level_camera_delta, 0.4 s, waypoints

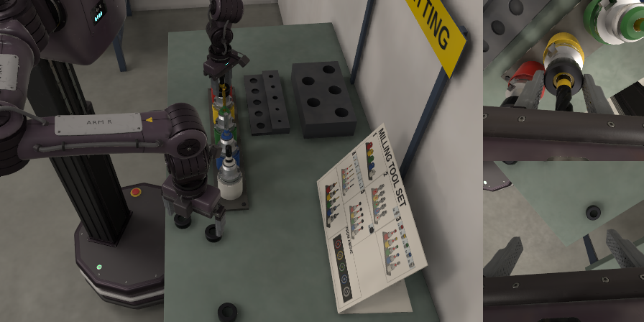R -107 863 540, -1 100 0, 90 1 -44, 110. L -70 1011 1131, 0 100 0, -64 0 -77, 49. Base. Camera 1174, -1 78 63, 100 1 0

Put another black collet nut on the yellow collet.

R500500500 L501499501500597500489 B500500500
